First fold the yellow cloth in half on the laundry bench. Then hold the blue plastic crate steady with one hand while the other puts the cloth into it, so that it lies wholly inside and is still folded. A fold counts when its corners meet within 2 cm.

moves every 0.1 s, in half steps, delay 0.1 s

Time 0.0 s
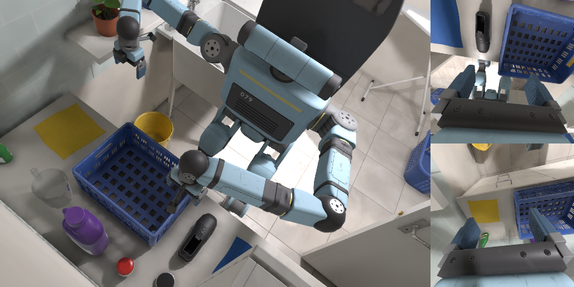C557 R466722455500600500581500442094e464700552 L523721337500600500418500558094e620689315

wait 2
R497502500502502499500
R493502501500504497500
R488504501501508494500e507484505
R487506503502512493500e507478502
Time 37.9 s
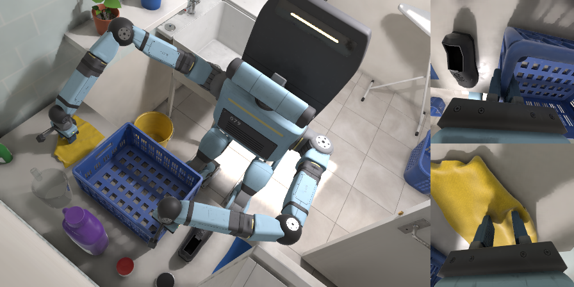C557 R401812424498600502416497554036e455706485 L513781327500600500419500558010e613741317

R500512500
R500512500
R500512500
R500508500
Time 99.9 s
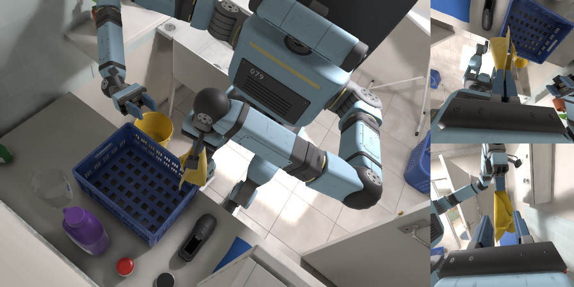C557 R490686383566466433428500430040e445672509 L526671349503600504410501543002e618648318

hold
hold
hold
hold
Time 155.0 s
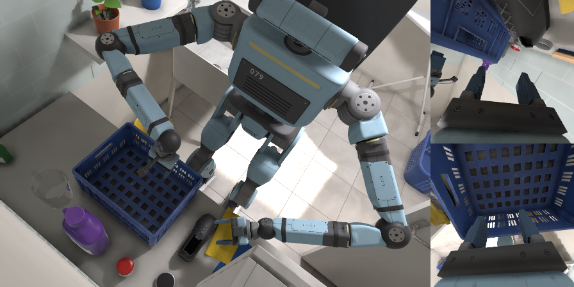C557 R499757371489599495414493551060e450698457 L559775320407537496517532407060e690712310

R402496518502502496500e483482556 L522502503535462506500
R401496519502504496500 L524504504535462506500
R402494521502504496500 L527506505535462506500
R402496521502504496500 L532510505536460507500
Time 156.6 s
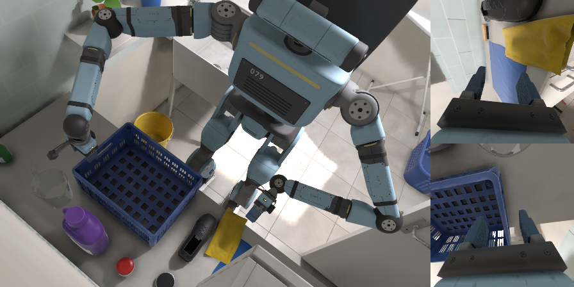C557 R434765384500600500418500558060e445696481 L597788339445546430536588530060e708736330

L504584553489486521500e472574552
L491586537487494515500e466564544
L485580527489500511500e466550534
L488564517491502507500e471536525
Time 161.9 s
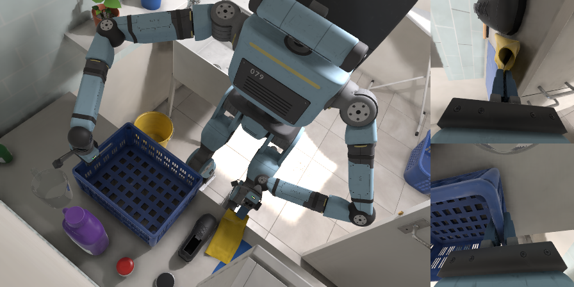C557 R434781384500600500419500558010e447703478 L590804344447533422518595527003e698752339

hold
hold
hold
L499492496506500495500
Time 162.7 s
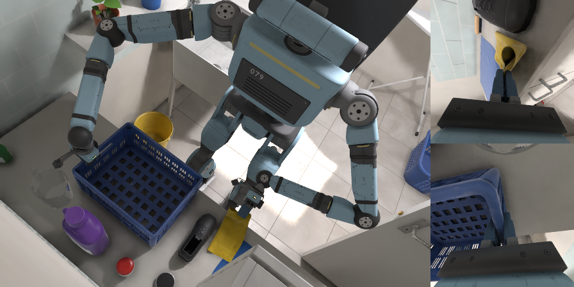C557 R434781384500600500419500558010e447703478 L590796343454550426526587543003e698749336

L495448487530496484500
L494448482530496484500
L492448481530496484500
L491450479529496482500e481466466
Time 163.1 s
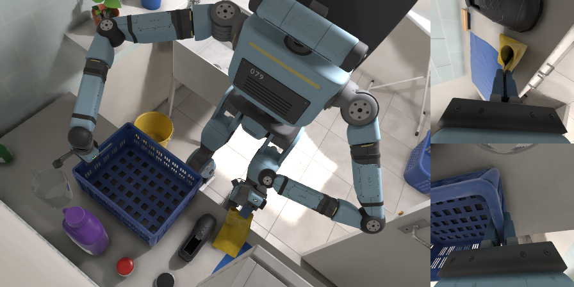C557 R434781384500600500419500558010e447703478 L588785339464571440534570563003e698743330

L489448476529496482500
L488444471530496484500
L488440471530496484500
L489442473530496484500
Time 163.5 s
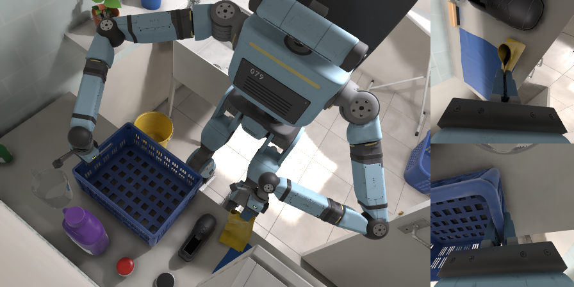C557 R434781384500600500419500558010e447703478 L586772334475587457539549578003e693735323

L489444476530498484500
L489444476528498483500
L487442474526496485500
L487438474523496487500
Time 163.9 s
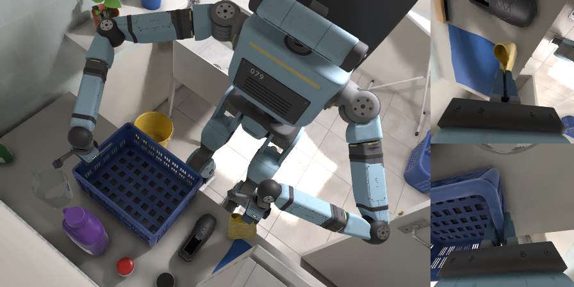C557 R434781384500600500419500558010e447703478 L583759328487597477542526587003e687729317

L488436471518498491500
L488434471518498491500
L487436474520498490500e470456475
L491448479515498490500e476444473
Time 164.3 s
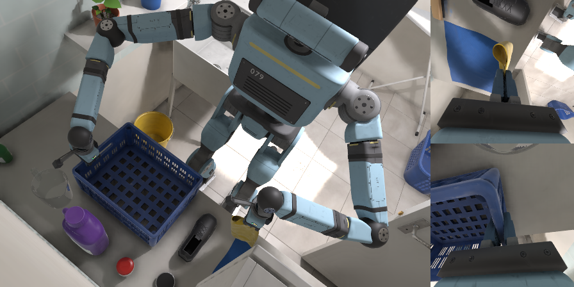C557 R434781384500600500419500558010e447703478 L581745322496600493542508590003e680724313

L493462485511498494500e488450479
L497480492e494472489
L499496496502500499500e498490497
L502500499
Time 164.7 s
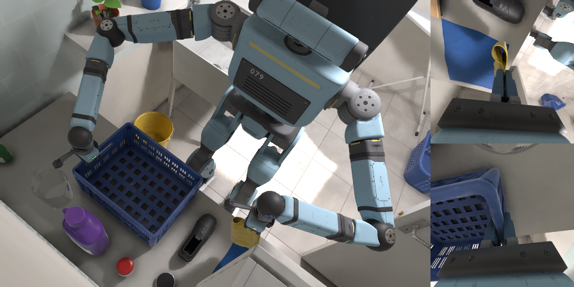C557 R434781384500600500419500558010e447703478 L579738319499600500541501591003e677714309

hold
hold
hold
hold
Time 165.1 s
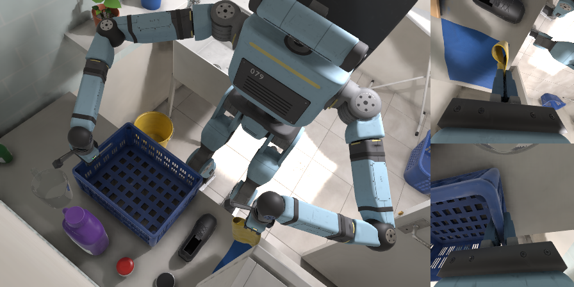C557 R434781384500600500419500558010e447703478 L580738319500600500542500591003e677714308

hold
hold
hold
hold
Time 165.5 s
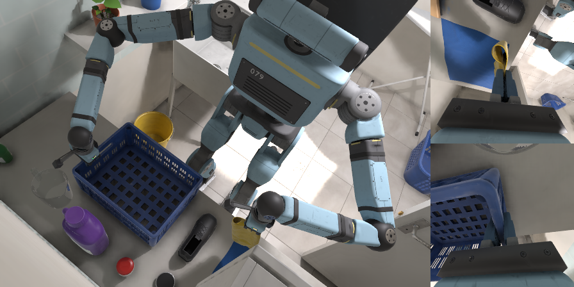C557 R434781384500600500419500558010e447703478 L580738319500600500542500591003e677714308

hold
hold
hold
hold
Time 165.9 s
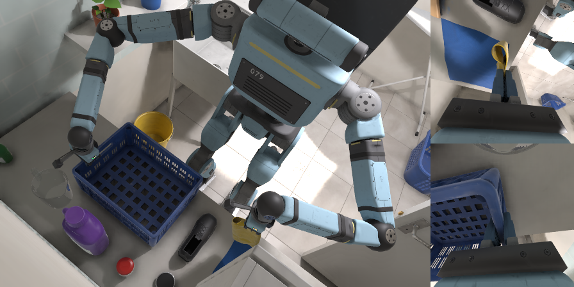C557 R434781384500600500419500558010e447703478 L580738319500600500542500591003e677714308

hold
hold
hold
hold
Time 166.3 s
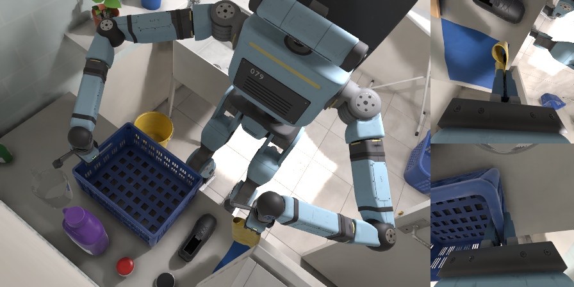C557 R434781384500600500419500558010e447703478 L580738319500600500542500591003e677714308

hold
hold
hold
hold
hold
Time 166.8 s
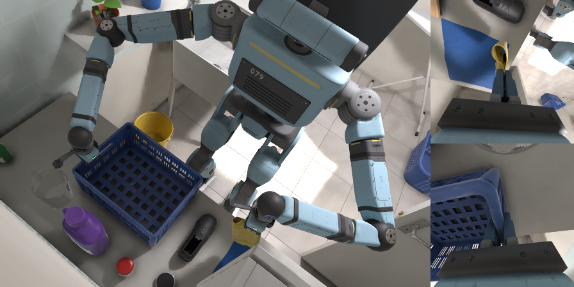C557 R434781384500600500419500558010e447703478 L580738319500600500542500591003e677714308

hold
hold
hold
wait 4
L490488503500508500500e491482492
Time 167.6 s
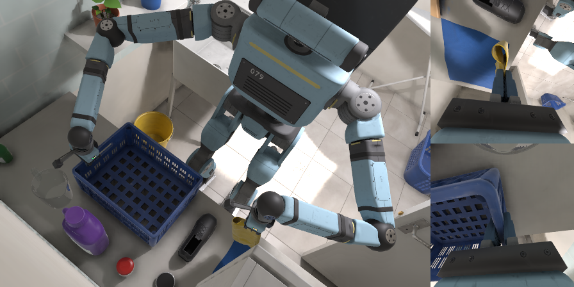C557 R434781384500600500419500558010e447703478 L580738319500600500542500591003e677714308

L479474509500516503500e482464486
L467458516499524506500e472464487
L458448521498530507500
L452442520498532507500e453466489
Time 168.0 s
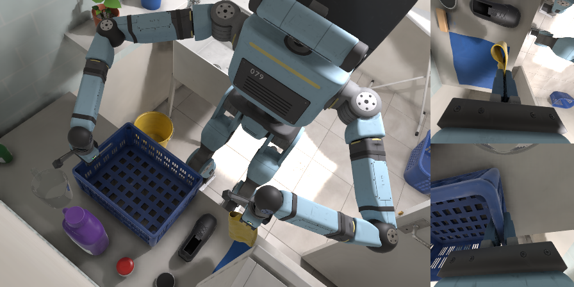C557 R434781384500600500419500558010e447703478 L574731322497600499554502584003e673708306

L449442522499532506500e452450487
L443446527499532506500e444454490
L438452531498532507500
L436462532498530507500
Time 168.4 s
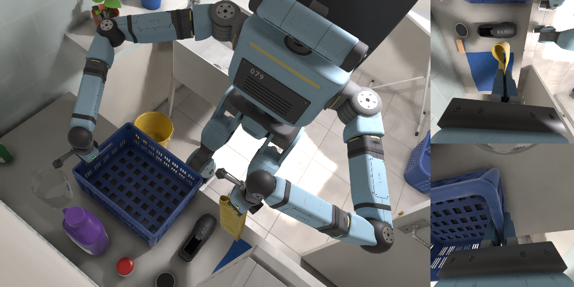C557 R434781384500600500419500558010e447703478 L562719327492600499573506568003e661699304

L439474533499530508500
L447486529499532508500
L453492527498534507500
L449496529498534507500
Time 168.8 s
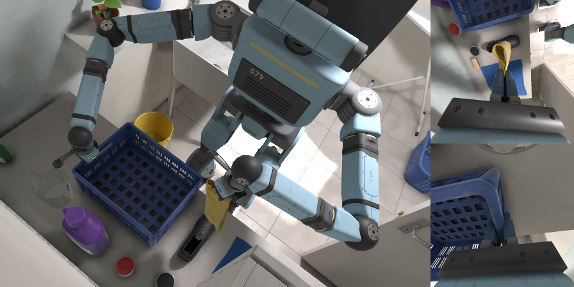C557 R434781384500600500419500558010e447703478 L549714334487599501587511548003e648696305

L439498535499534508500
L430500540499534508500
L426500542498534507500
L425500544498534507500
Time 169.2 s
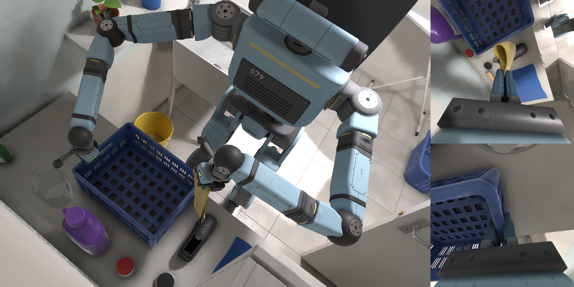C557 R434781384500600500419500558010e447703478 L534713342482598504596517523003e635696308

L423500545498534507500
L425500544499534508500e435492528
L426500545499534508500e435490531
L425498544497534510500
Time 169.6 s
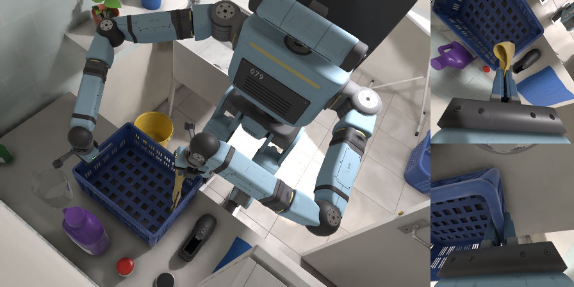C557 R434781384500600500419500558010e447703478 L517713352479597508598522497003e619695313

L425498544497534510500
L431500541498534507500
L438502538498534507500
L446506532499534508500
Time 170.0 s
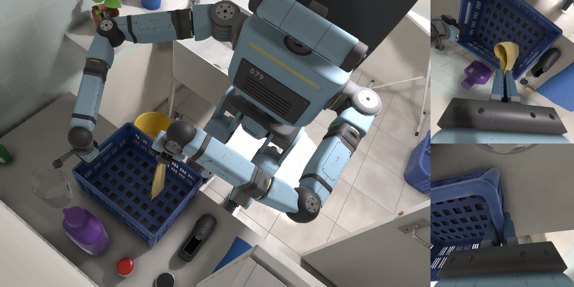C557 R434781384500600500419500558010e447703478 L501713361477596512592526470003e605694322

L453512527499532508500
L452522530499522506500
L448534534500512503500
L449546532500508503500
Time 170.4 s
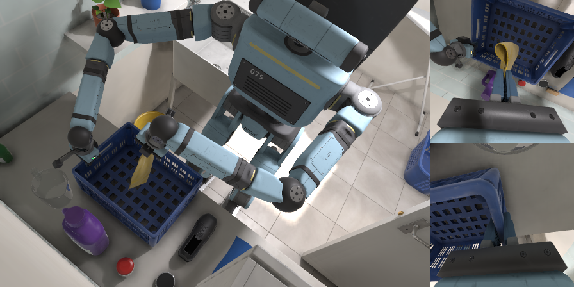C557 R434781384500600500419500558010e447703478 L489717368475595517583530452003e595695329

L457556529e469514535
L466564524498502501500
L472568519498504501500
L474570518500504503500
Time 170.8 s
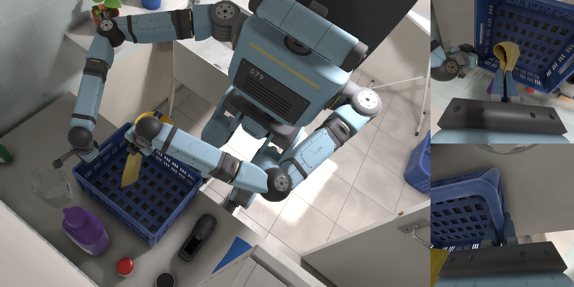C557 R434781384500600500419500558010e447703478 L480730374475595517580530449003e587698338

L475570520500504503500
L475570520498504501500
L475566520500504500500
L478554514501504502500
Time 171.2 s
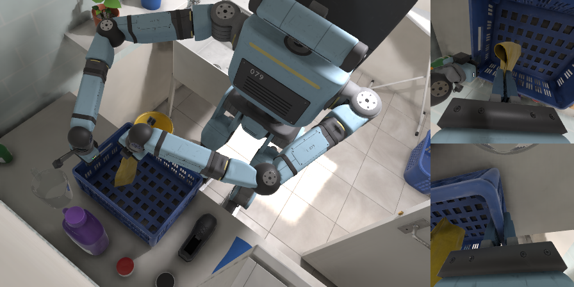C557 R434781384500600500419500558010e447703478 L474746379475595518578531446003e583706345

L486538511
L494518505
hold
L502500499
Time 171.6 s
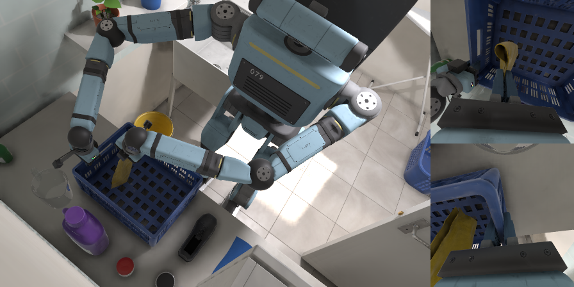C557 R434781384500600500419500558010e447703478 L471753381475595519577531445003e581710351

L500500500
hold
hold
hold
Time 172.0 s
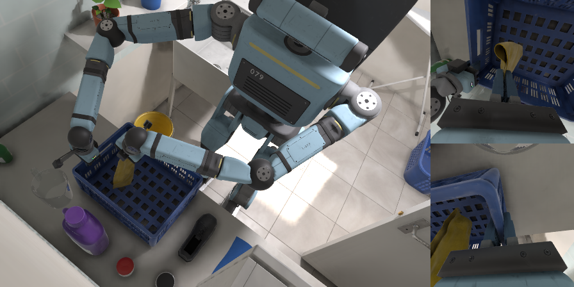C557 R434781384500600500419500558010e447703478 L471753381475595519577531445003e581710351

hold
hold
hold
hold
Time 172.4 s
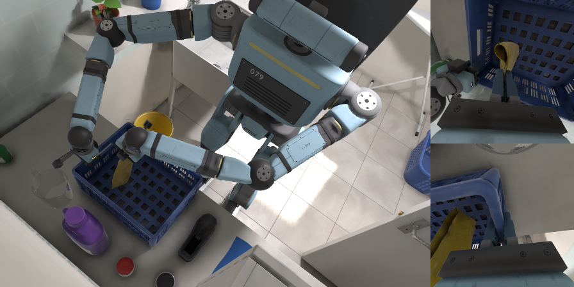C557 R434781384500600500419500558010e447703478 L471753381475595519577531445003e581710351

hold
hold
hold
hold
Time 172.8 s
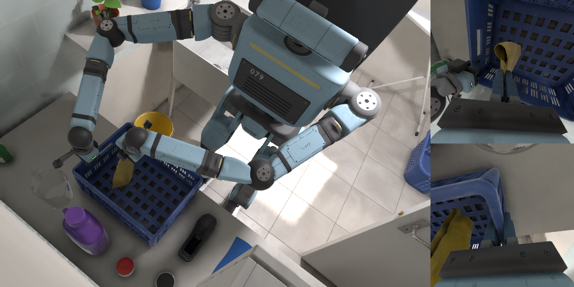C557 R434781384500600500419500558010e447703478 L471753381475595519578531445003e581710351

hold
hold
hold
hold
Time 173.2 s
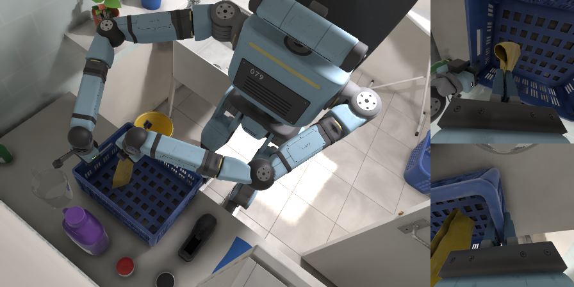C557 R434781384500600500419500558010e447703478 L471753381475595519578531445003e581710351

hold
hold
L494510505
L486520511
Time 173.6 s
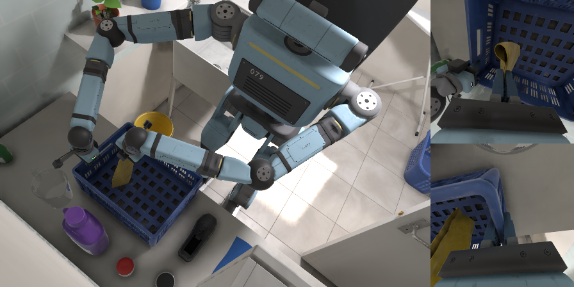C557 R434781384500600500419500558010e447703478 L471753381475595519577532445003e581710351

L480532516
L480542516
L498550501496500498500
L522554483493500495500e511516491
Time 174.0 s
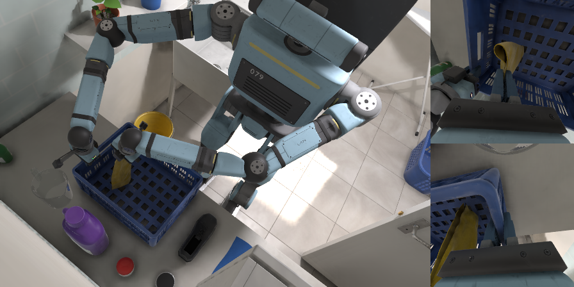C557 R434781384500600500419500558010e447703478 L467761384475595518578531445003e578712357

L536554472495500494500e521518476
L542554469497500492500
L543556471495500494500
L542556469495502494500
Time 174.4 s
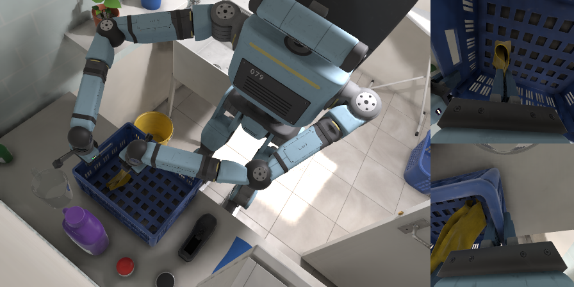C557 R434781384500600500419500558010e447703478 L475774378480597514579525444003e582716354

L544556468495502491500
L542554469494500492500
L542554469495500494500
L542556469497500492500
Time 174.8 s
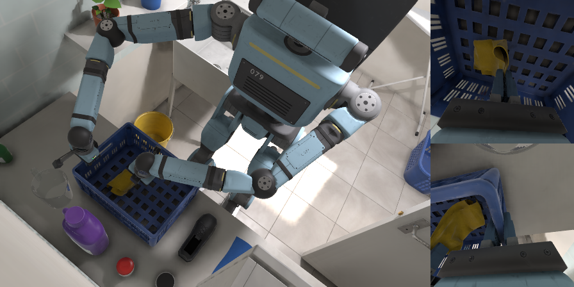C557 R434781384500600500419500558010e447703478 L485786371485598511580518443003e588722349

L542556469494500492500
L542556469494500492500e525516486
L542554469495500494500e523514484
L539552469495500494500
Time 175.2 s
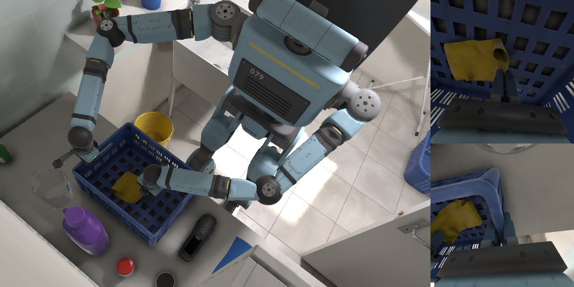C557 R434781384500600500419500558010e447703478 L494799364491599507581512442003e594727345

L534544476496500495500
L528532481498500497500
L525524483498500497500
L525520483
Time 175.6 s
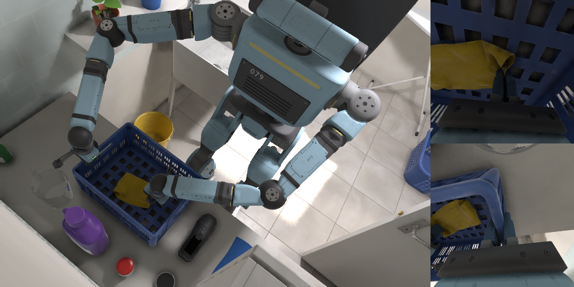C557 R434781384500600500419500558010e447703478 L502808359494600504581508442003e599731343

L519516485
L513512490
hold
hold
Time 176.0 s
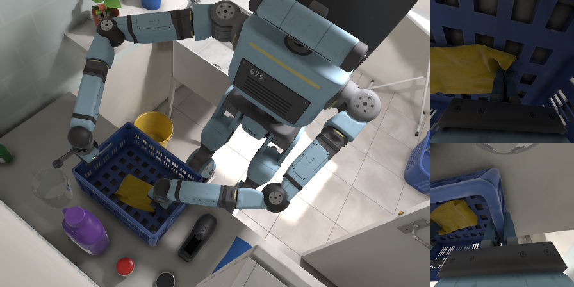C557 R434781384500600500419500558010e447703478 L505811356494600504581507442003e602732341

L502502499
hold
L500502500500500500523
hold
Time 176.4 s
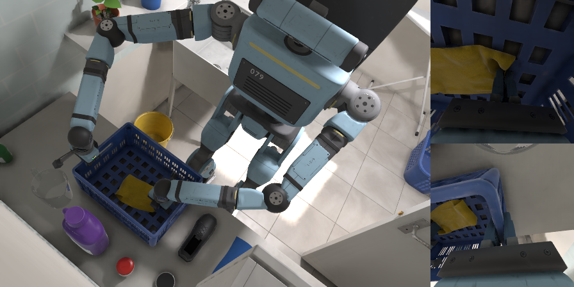C557 R434781384500600500419500558010e447703478 L506811356494600504581507442003e602733341

L500500500
L502496499
L503492498
L508482497
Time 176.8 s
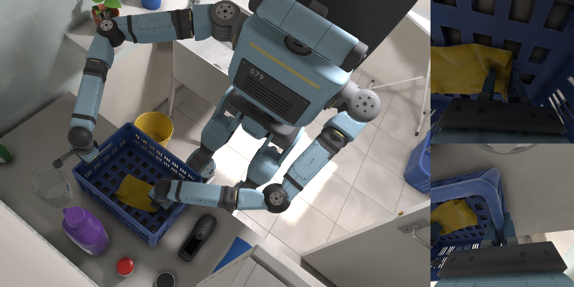C557 R434781384500600500419500558010e447703478 L506810356494600504581507442026e603732341

L509470495
L505450496499500496500
L499432498497500492500e490460480
L494424499495500494500
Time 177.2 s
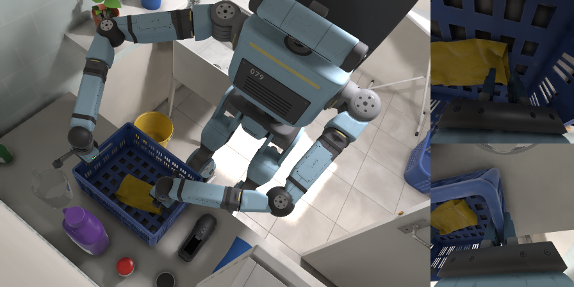C557 R434781384500600500419500558010e447703478 L507801355496600503581505442026e604730337

L493422498493500495534
L491418492488500501500
L486412488485500510500
L483406485481500512500
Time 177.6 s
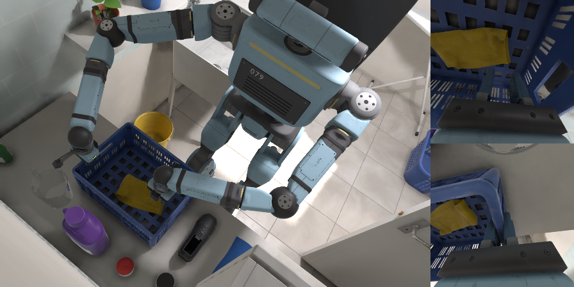C557 R434781384500600500419500558010e447703478 L505783354496600496581500442042e602720332

L485402484481500512500
L485400484483500514500e497436477
L482404484483500514500e498440481
L485422487485500510500e499454488
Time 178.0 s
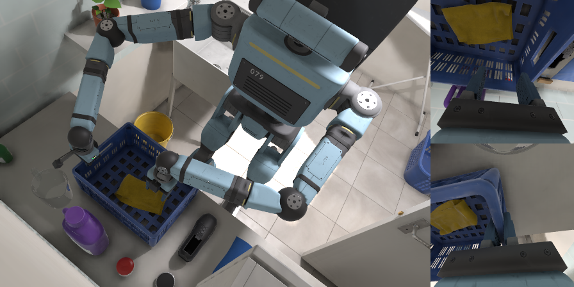C557 R434781384500600500419500558010e447703478 L502761350486597481581501442060e602707327

L491446492489500506500
L495470494495500504500
L499492498
hold
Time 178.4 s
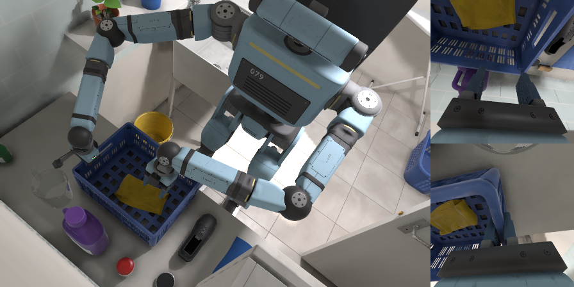C557 R434781384500600500419500558010e447703478 L500751349482595475581500442060e602700325

hold
R500500500500498500540
hold
hold
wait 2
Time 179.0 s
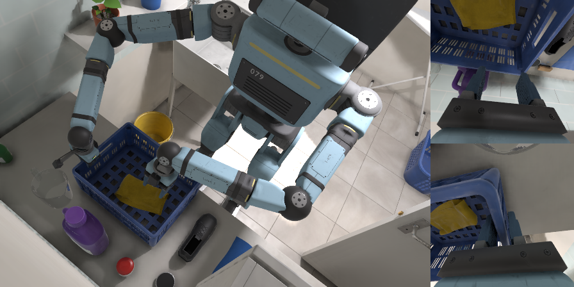C557 R434781384500600500418500558035e447703478 L500751349482595475581500442060e602700325

hold
hold
hold
R500490500
R500472500
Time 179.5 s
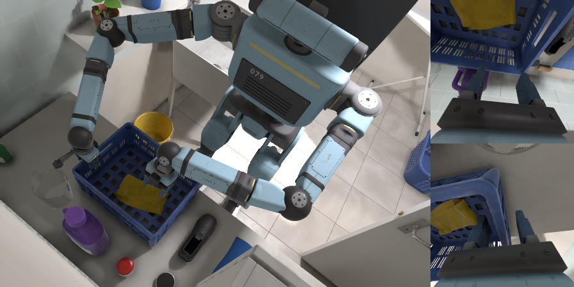C557 R434781384500600500418500557050e447703478 L500751349482595475581500442060e602700325

R500450500e493474508
R500430500e492464509
R500416500
R500412500
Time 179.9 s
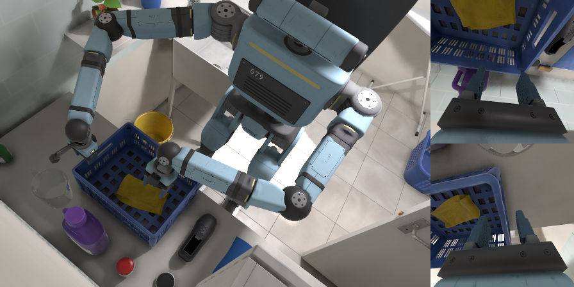C557 R434769384500600500418500557050e445698480 L500751349482595475581500442060e602700325

R500422500
R500438500
R500460500
R500482500
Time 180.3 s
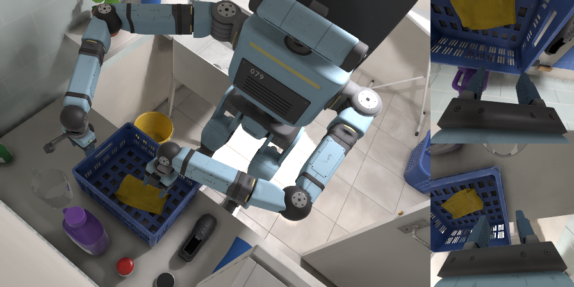C557 R434752384500600500418500557050e444692482 L500751349482595475581500442060e602700325

hold
hold
hold
hold
